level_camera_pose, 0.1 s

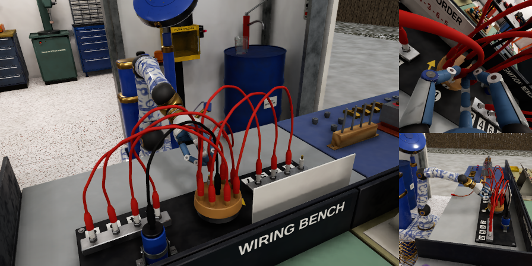R 2 429 695, 49 51 -71, -78 -10 -62, 9, tips 0 -19 146, 4 7 142, -9 6 144. Base. Camera 592, -2 45 89, 100 4 0
R500607424549551429422490438009t500500500i500500500m500500500 B500500500

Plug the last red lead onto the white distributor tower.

R500607424549551429422490438008t501529482i492480488m502484495
